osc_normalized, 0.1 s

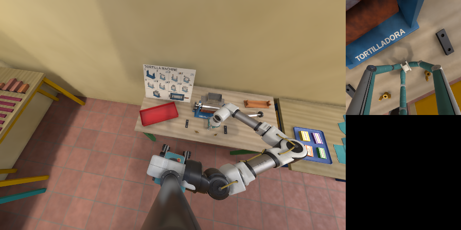R 435 -226 21, 0 -3 -100, -80 -60 2, 18, tips 0 -12 198, 20 12 199, -10 4 197. Base. Camera 83 7 1018, 34 11 -93, 28 -96 -1

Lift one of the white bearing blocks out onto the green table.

[-0.002, 0.001, -0.004, 0.000, 0.000, 0.000, 0.97, 0.000, -0.009, 0.005, 0.023, 0.018, 0.007, -0.014, -0.004, 0.006, 0.000, 0.000, 0.000]
